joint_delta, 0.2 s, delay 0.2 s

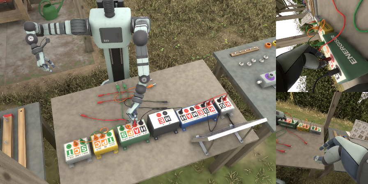R joints 135 109 87 126 83 -19 -46, 350 -368 255, 5 53 -85, 99 -10 0, 14, tips 12 21 104, 13 58 105, 6 36 62, -8 34 55. L joints 119 -7 -5 89 -23 30 -71, 667 127 104, 69 27 -67, -43 90 -9, 0, tips 14 -33 104, 15 -52 105, 6 -38 52, -9 -37 47. Torso joints 713. Base. Camera 1264 117 1238, -58 3 -81, 5 100 0

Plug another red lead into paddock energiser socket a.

R500501501500501499499501t500500500i500500500m500500500r500500500 L510490501502516483507501t500501500i500499500m500500500r500500500 B500500500
